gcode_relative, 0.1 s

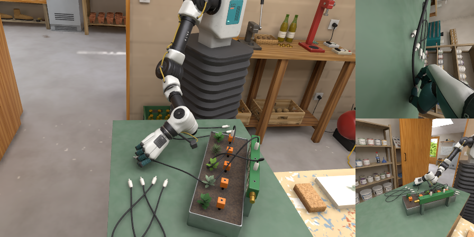R 335 -633 1, -53 -40 -75, 60 -80 0, 1, tips 18 36 106, 19 59 106, 7 43 66, -9 40 59, -21 40 53. Base. Camera 1024 -1020 701, -66 52 -54, 57 82 9

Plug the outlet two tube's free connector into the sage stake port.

G91 G1 X0.0 Y0.0 Z0.0 A0.0 B0.0 C0.0 S0.0
M100 (thumb) 0.8 1.1 -1.3
M100 (middle) 0.0 0.5 -0.9
